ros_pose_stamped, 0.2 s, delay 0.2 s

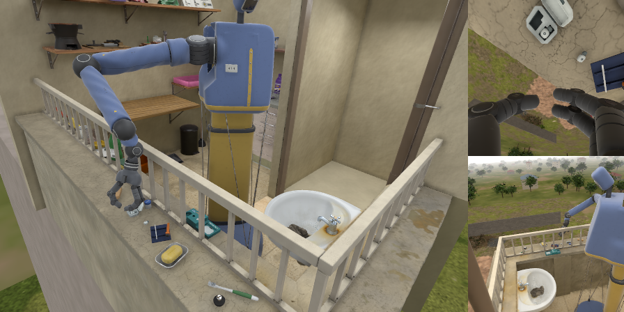R 675 -565 928, 34 -20 -92, 30 95 -9, 21, tips 0 -23 159, 15 21 160, -15 21 160. Base. Camera 1724 -235 1693, -89 12 -43, 11 99 5
pose: {position: {x: 0.6750, y: -0.5645, z: 0.9283}, orientation: {x: 0.143, y: 0.969, z: -0.075, w: 0.188}}
gripper: {position: 0.0208}
thumb: {thumb_x: 0.0000, thumb_y: -0.0225, thumb_z: 0.1585}
index: {index_x: 0.0152, index_y: 0.0207, index_z: 0.1599}
middle: {middle_x: -0.0152, middle_y: 0.0208, middle_z: 0.1602}
base: {forward: 0.0000, left: 0.0000, turn_left: 0.000}

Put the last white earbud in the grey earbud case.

pose: {position: {x: 0.6698, y: -0.5496, z: 0.9171}, orientation: {x: 0.291, y: 0.944, z: -0.038, w: 0.148}}
thumb: {thumb_x: 0.0000, thumb_y: -0.0223, thumb_z: 0.1578}
index: {index_x: 0.0152, index_y: 0.0213, index_z: 0.1599}
middle: {middle_x: -0.0152, middle_y: 0.0208, middle_z: 0.1596}
